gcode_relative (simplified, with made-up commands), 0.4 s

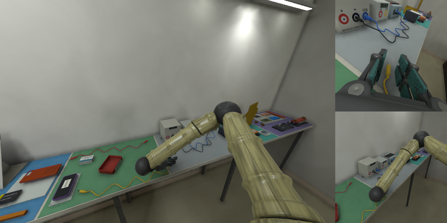R 675 -156 53, 48 -76 -44, -85 -53 -1, 31. Camera 141 -19 637, 90 -18 -40, -20 -98 0

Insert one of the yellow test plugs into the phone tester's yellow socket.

G91 G1 X-2.1 Y-1.5 Z-14.8 A0.0 B0.0 C0.0 S22.6
